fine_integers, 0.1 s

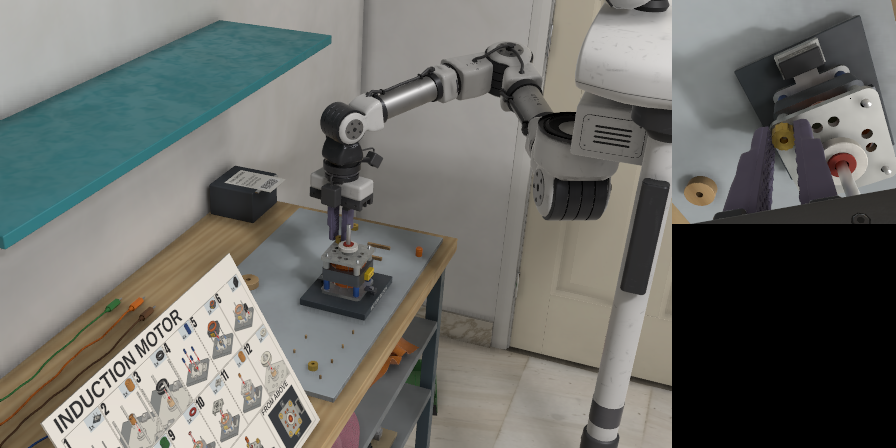R 649 -20 937, 0 1 -100, -98 20 0, 16. Base. Camera 102 1380 1733, 33 -83 -46, -93 -38 2
64942,-2006,93707,-19883,24236,109,1595,0,0,0

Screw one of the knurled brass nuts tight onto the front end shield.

64947,-2027,93707,-19240,24747,106,874,-15,7,-1
